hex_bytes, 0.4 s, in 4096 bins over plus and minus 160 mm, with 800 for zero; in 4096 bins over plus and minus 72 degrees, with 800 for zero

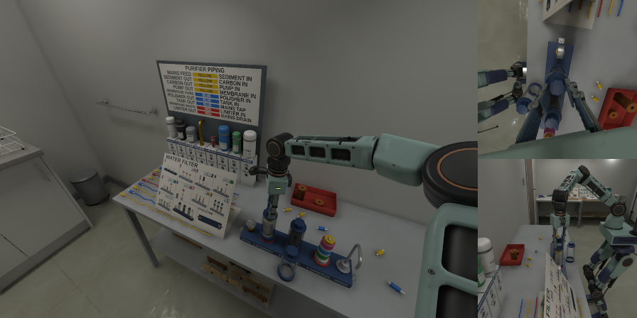R 125 537 467, 0 100 0, 5 0 100, 36. Base. Camera 741, 0 55 84, 100 0 0

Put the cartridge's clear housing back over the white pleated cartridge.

7FF8007FF7FD805D47D77800800800
